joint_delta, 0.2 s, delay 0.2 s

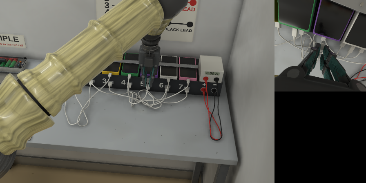R joints 117 28 26 84 -50 -52 9, 834 -315 97, -6 -2 -100, 29 -96 0, 11. Torso joints 724. Base. Camera -232 -666 974, 72 27 -64, 37 -93 3

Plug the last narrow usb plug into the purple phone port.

R492493504481507487492489 B500500500
